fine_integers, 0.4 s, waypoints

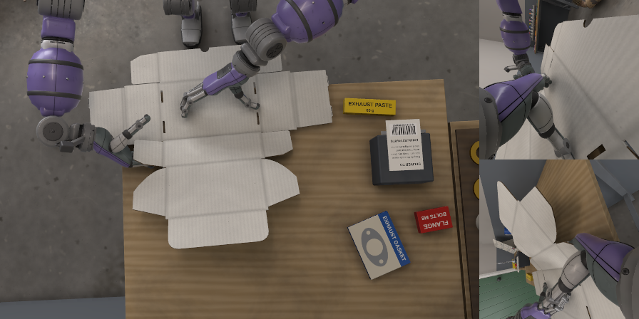R 584 -113 871, -31 95 6, 69 27 -67, 96, tips 15 -12 123, 20 106 124, 4 107 126, -14 107 121. L 512 32 803, 69 -1 -72, -1 100 -3, 96, tips 13 37 105, 18 -131 105, 4 -130 108, -13 -131 104. Base. Camera 759 74 2057, -10 0 -99, 4 100 -1
58371,-11306,87140,-12758,-8259,-4070,9600,1502,-1215,12302,2047,10571,12418,381,10668,12552,-1387,10659,12111,51220,3196,80321,-225,23776,-285,9600,1271,3721,10521,1792,-13142,10539,379,-13048,10820,-1267,-13096,10430,0,0,0

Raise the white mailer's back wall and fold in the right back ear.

56815,-10966,87043,-11947,-10937,-5751,9600,1492,-1200,12307,2195,9784,12699,387,10649,12556,-1300,10990,12125,51132,3366,79076,-145,23877,-393,9600,2575,3439,10802,2792,-12442,11039,388,-13057,10817,-1257,-13059,10486,0,0,0
